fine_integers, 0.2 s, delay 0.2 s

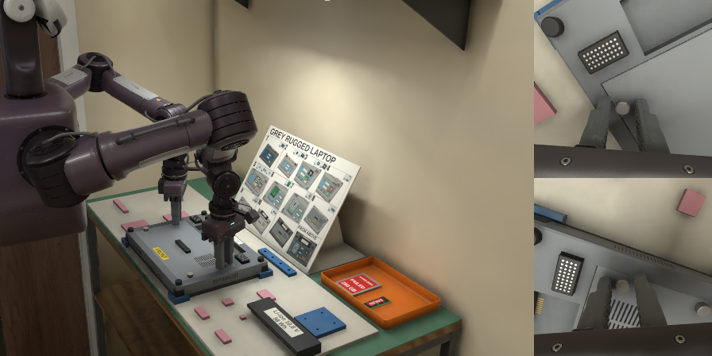R 445 -68 843, 0 0 -100, -87 -49 0, 23. L 425 213 844, 0 0 -100, -47 -88 0, 23. Base. Camera -70 -1274 1564, 43 83 -36, 89 -46 1
44547,-6796,84334,27084,-15874,-4,2272,42469,21258,84449,-30458,7625,59,2342,0,0,0

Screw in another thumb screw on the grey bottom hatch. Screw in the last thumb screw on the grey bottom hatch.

44487,-6772,84318,31222,-3084,-25,2272,42471,21357,84474,-30840,-5863,-8,2342,1,-7,-2
